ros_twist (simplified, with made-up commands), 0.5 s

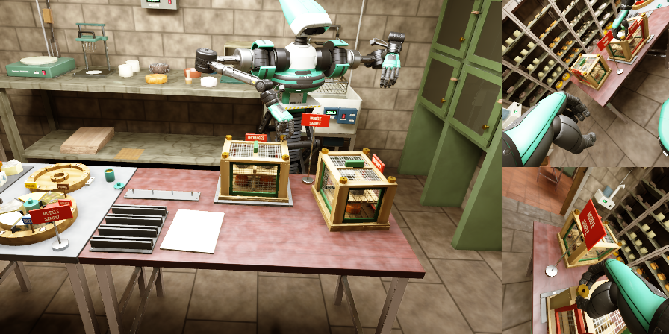R 452 -237 217, 0 0 -100, 85 53 0, 19, tips 16 30 124, 24 64 125, 6 64 124, -10 43 56, -22 41 51. L 323 306 384, 0 0 -100, -79 61 0, 32, tips 15 -24 124, 21 -70 125, 4 -70 125, -13 -71 122, -28 -73 109. Base. Camera 1677 -761 766, -84 27 -47, 28 96 3

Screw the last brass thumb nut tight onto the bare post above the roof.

right_twist: {linear: {x: 0.000, y: 0.000, z: -0.013}, angular: {x: 0.00, y: 0.00, z: 0.00}}
right_gripper: {position: 0.005}
right_thumb: {thumb_x: 0.000, thumb_y: 0.000, thumb_z: 0.000}
right_index: {index_x: 0.000, index_y: 0.000, index_z: 0.000}
right_middle: {middle_x: 0.000, middle_y: 0.000, middle_z: 0.000}
right_ring: {ring_x: 0.000, ring_y: 0.000, ring_z: 0.000}
right_little: {little_x: 0.000, little_y: 0.000, little_z: 0.000}
left_twist: {linear: {x: 0.000, y: 0.000, z: 0.000}, angular: {x: 0.00, y: 0.00, z: 0.00}}
left_gripper: {position: 0.032}
left_thumb: {thumb_x: 0.000, thumb_y: 0.000, thumb_z: 0.000}
left_index: {index_x: 0.000, index_y: 0.000, index_z: 0.000}
left_middle: {middle_x: 0.000, middle_y: 0.000, middle_z: 0.000}
left_ring: {ring_x: 0.000, ring_y: 0.000, ring_z: 0.000}
left_little: {little_x: 0.000, little_y: 0.000, little_z: 0.000}
cmd_vel: {linear: {x: 0.000, y: 0.000}, angular: {z: 0.000}}
